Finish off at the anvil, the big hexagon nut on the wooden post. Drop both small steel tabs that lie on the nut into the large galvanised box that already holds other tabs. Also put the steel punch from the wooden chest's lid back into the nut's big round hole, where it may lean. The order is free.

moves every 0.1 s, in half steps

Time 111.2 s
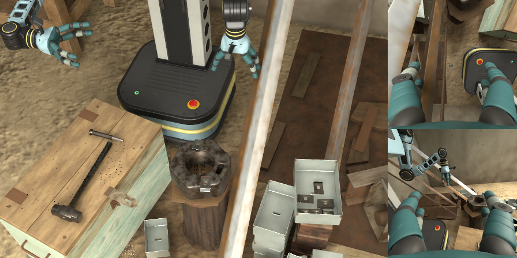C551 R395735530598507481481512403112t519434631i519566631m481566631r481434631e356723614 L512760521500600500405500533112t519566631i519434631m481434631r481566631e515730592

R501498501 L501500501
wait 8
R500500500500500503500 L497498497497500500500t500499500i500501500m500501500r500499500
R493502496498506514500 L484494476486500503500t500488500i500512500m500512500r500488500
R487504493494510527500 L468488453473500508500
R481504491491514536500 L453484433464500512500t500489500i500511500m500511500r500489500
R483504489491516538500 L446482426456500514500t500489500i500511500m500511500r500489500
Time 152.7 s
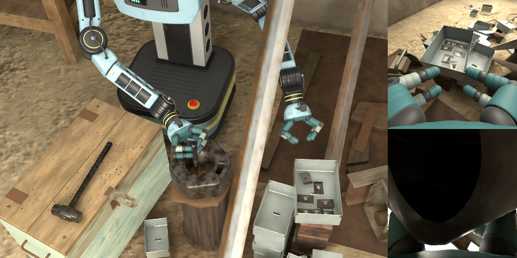C551 R479794464552504414586500552011t519486608i519513608m481513608r481487609e398752549 L564815484514556419402499482037t519527611i519473611m481473611r481527611e541766602

hold
hold
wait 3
Rt500502499i500497498m500496498r500504497
Rt500499500i500499500m500499500r500499500
Rt500498500i500502500m500502500r500498500
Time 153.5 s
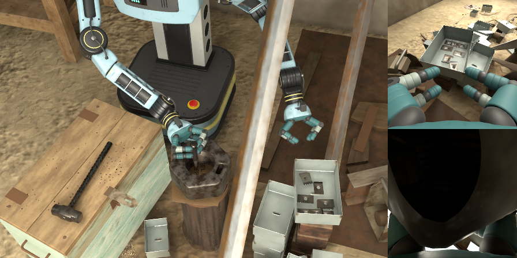C551 R479794464552504415585499552011t519486608i519514608m481514609r481486609e398752549 L564815484514556419402499482037t519527611i519473611m481473611r481527611e541766602

Rt500496500i500504500m500504500r500496500
Rt500490501i500511501m500511500r500490500
Rt500487503i500513503m500515502r500486502
Rt500491503i500510503m500514502r500487502
Rm500506502r500494502
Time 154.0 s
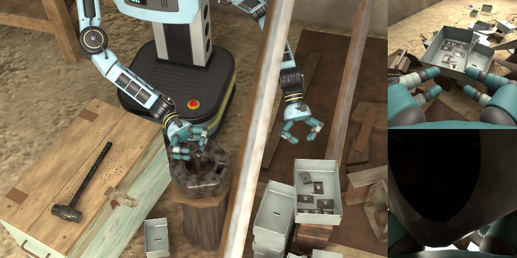C551 R479794464552504415585499552035t519474610i519525610m481526610r481474610e398752549 L564815484514556419402499482037t519527611i519473611m481473611r481527611e541766602

Rt500499501r500499501
Ri500501501m500501501r500499501
hold
hold
R500488500
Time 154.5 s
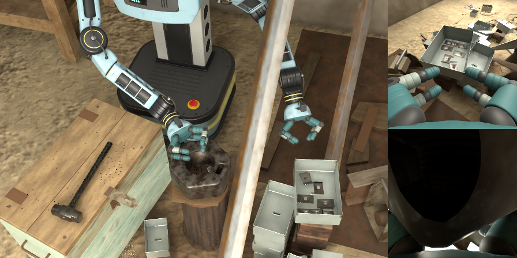C551 R479794464552504415585499552038t519473611i519527612m481528612r481472612e398752549 L564815484514556419402499482037t519527611i519473611m481473611r481527611e541766602

R500470500
R499452501
R497438506
R495432509
R493432513500500500500
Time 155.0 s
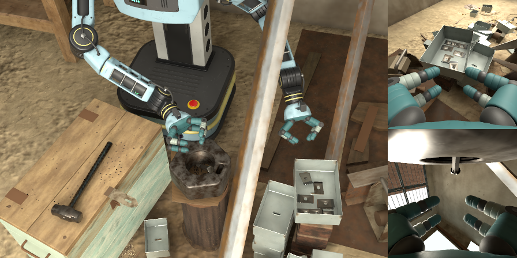C551 R479783465552504415585499552038t519473611i519528612m481528612r481472612e392748547 L564815484514556419402499482037t519527611i519473611m481473611r481527611e541766602

R489438517e461464485
R485444524
R481450529
R478454535
R476460540
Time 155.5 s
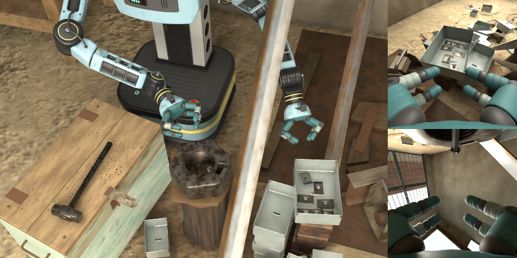C551 R475771471552505415586499552038t519473611i519528612m481528612r481472612e382740545 L564815484514556419402499482037t519527611i519473611m481473611r481527611e541766602

R474466545
R471470547
R470474549e458480507
R476480540
R485488524
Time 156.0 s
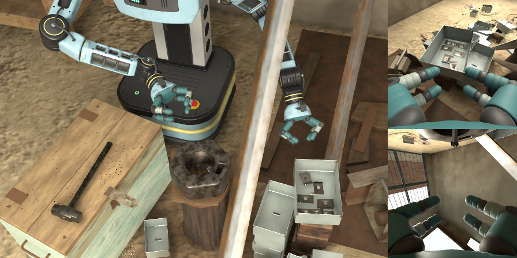C551 R469766481552505415586500552038t519473611i519528612m481528612r481472612e372736546 L564815484514556419402499482037t519527611i519473611m481473611r481527611e541766602

hold
hold
hold
hold
hold
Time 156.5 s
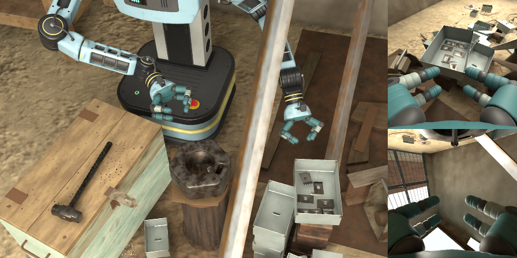C551 R469766481552504415585499552038t519473611i519528612m481528612r481472612e371736546 L564815484514556419402499482037t519527611i519473611m481473611r481527611e541766602

hold
hold
hold
hold
hold
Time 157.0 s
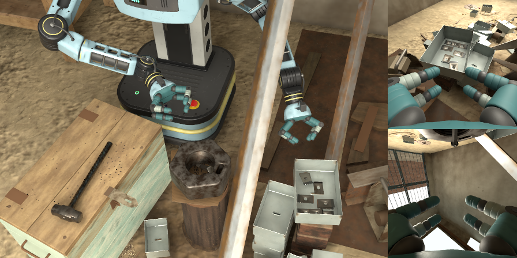C551 R469766481552504415585499552038t519473611i519528612m481528612r481472612e371736546 L564815484514556419402499482037t519527611i519473611m481473611r481527611e541766602

done
